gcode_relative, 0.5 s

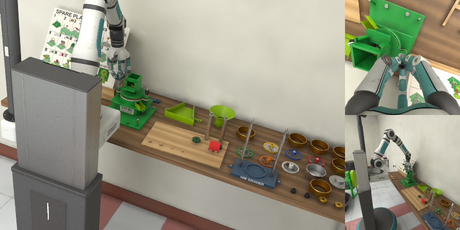R 536 80 166, -2 -12 -99, 60 79 -11, 12, tips 0 -12 147, 11 -3 146, 8 11 146, -9 13 147, -15 -5 146. Base. Camera -1106 -655 1119, 82 22 -53, 34 -93 13

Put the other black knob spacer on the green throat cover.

G91 G1 X1.2 Y-1.5 Z1.7 A0.0 B0.0 C0.0 S0.2
